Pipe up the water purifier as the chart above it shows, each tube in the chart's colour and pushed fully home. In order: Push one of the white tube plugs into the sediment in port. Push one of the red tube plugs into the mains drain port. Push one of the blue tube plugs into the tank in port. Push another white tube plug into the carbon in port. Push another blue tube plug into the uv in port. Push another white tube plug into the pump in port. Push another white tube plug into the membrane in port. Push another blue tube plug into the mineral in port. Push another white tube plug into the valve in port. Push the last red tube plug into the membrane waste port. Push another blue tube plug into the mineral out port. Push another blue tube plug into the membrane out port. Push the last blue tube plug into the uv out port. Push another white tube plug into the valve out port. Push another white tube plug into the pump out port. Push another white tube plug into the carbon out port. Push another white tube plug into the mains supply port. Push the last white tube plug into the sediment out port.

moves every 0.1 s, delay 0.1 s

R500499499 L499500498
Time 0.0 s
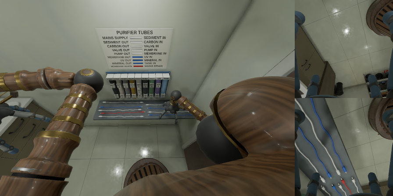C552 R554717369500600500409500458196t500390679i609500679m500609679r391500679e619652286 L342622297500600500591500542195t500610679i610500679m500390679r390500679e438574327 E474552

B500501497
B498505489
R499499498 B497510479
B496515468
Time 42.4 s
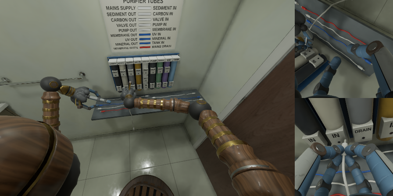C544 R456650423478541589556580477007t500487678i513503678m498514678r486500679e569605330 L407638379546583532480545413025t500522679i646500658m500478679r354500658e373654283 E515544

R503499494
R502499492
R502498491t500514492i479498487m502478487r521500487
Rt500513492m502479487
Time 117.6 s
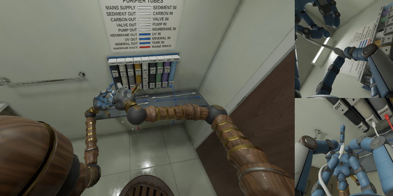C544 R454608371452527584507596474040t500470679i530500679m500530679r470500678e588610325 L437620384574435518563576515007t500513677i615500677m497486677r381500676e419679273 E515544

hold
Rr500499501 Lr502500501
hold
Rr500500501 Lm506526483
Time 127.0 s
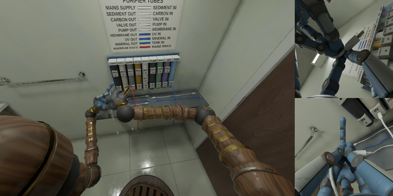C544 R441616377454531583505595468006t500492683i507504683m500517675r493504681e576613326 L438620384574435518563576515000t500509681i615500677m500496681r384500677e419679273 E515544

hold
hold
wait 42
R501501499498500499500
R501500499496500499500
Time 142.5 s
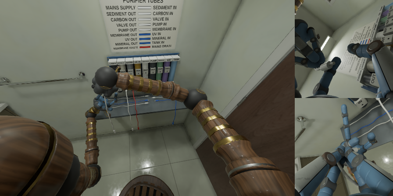C544 R433602375460567563517572433005t500492683i507505683m500517675r493505681e559589334 L438620384574435518564576514027t500524679i646500657m500477679r354500658e420679273 E515544

R503498498
hold
hold
Lm500500501
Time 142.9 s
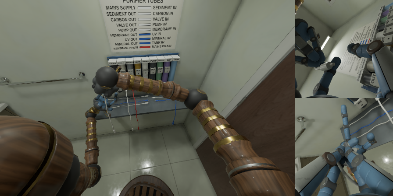C544 R433601375460567563517572433005t500492682i507505683m500517675r493505681e559589334 L438620384574435518564576514027t500524679i646500657m500477679r354500658e419679273 E515544

hold
L500499498499500500500m500499500
L500498498496501498500
L501498498495502497500
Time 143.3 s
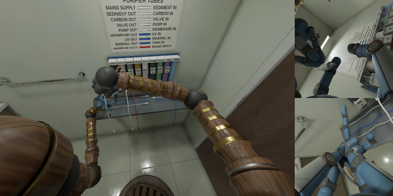C544 R433601375460567563517572433005t500492683i507505683m500517675r493505681e559589334 L437620384573435519564576513028t500524679i646500657m500476679r354500658e420679273 E515544

L501498498494503497500
L500498498493504496500
L499498498492504496500
L498497498492504496500
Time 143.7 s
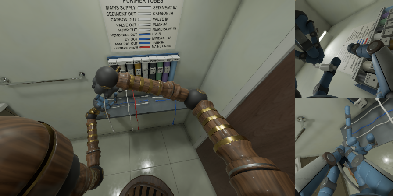C544 R433601375460567563517572433005t500492683i507505683m500517675r493505681e559589334 L437619384571433522569573502028t500524679i646500657m500476679r354500658e423680271 E515544

L498497498491504495500
L498497498491504495500
L498496498490505495500
L498496497490505495500
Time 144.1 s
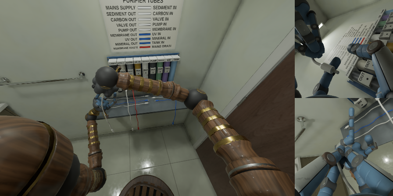C544 R433601375460567563517572433005t500492683i507505683m500517675r493505681e559589334 L436618384567432528573567487028t500524679i646500657m500476679r354500658e427681269 E515544

Rr520495489 L497497497490505495500
L497497497490505494500
L497496498490504494500
L497496497491504495500
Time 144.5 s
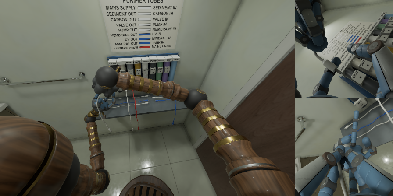C544 R433601375460567563517572433005t500493682i507505683m500517675r493505682e559589334 L434617384564431534577557471028t500524679i646500657m500476679r354500658e433682267 E515544

L497496497491505496500i500501500
L497497498491505495500
L497496498491504495500i499500501
L498496497492503496500
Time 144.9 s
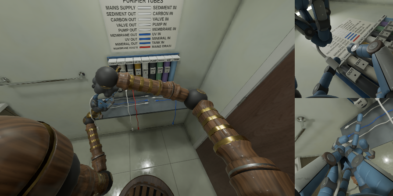C544 R433601375460567563517572433005t500492682i507505683m500517675r493505682e559589334 L432616384562432539578546457028t500524679i647501657m500476679r354500658e437682266 E515544

L498497497493503496500
L498497498493503497500
L497497498494503497500
L498498497496502498500
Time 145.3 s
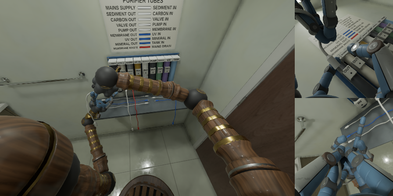C544 R433601375460567563517572433005t500492682i507505683m500517675r493505682e559589334 L431615384560433544578537449028t500524679i645501659m500476679r354500658e441683265 E515544

hold
Li501498499
hold
Li502498499
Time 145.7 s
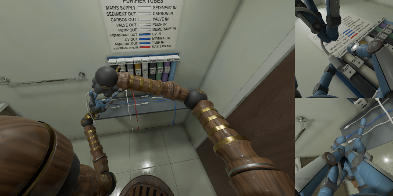C544 R433601375460567563517572433005t500492682i507505683m500517675r493505682e559589334 L430615383560434545578534448028t500524679i645500658m500476679r354500658e442683264 E515544

hold
hold
hold
hold
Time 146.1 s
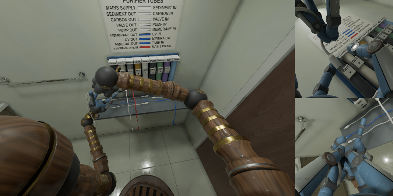C544 R433601375460567563517572433005t500492682i507505683m500517675r493505682e559589334 L430615383560434545578534448028t500524679i646499657m500476679r354500658e442683264 E515544

L500499499499500500500i500500499
L498499498498500501500
L497499498497499502500i502500498
L497500498496499502500i503500497
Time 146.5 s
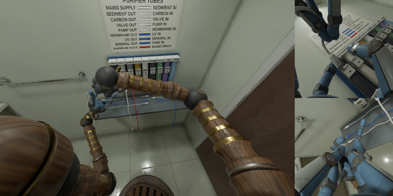C544 R433601375460567563517572433005t500492682i507505683m500517675r493505682e559589334 L429615383560435546578534447028t500524679i643499660m500476679r354500658e442683264 E515544

L496501497496499502500i503500496
L495500497497498503500i505500494
L495499497497498503500i506500493
L496499497496499502500i508500491
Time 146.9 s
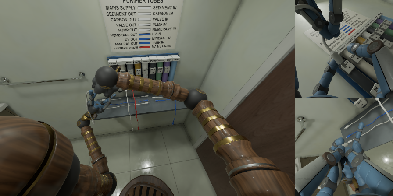C544 R433601375460567563517572433005t500492682i507505683m500517675r493505682e559589334 L427616383561439551578534448028t500524679i643500660m500476679r354500658e443683264 E515544

L496499497496499502500i508499491
L496499497496499502500i508499490
L497499497497499502500i508499489
L498500497498499501500i509499489e495500498
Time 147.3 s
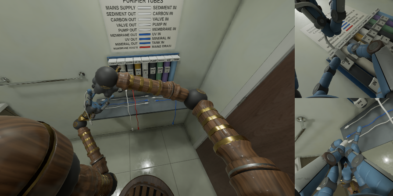C544 R433601375460567563517572433005t500492682i507505683m500517675r493505682e559589334 L425617382562445556578534447028t500524679i647501656m500476679r354500658e443683263 E515544

L499499498i508498489
Li508498489
Li507499490
Li506499491
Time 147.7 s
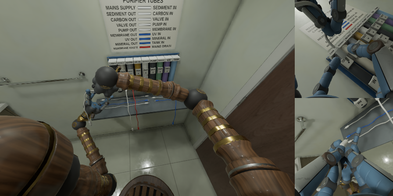C544 R433601375460567563517572433005t500492682i507505683m500517675r493505682e559589334 L425617382562446557578534447028t500524679i652500652m500476679r354500658e443683263 E515544

Li506499492
Li505499492
L500499498i505500492
Li505500493
Li504500493
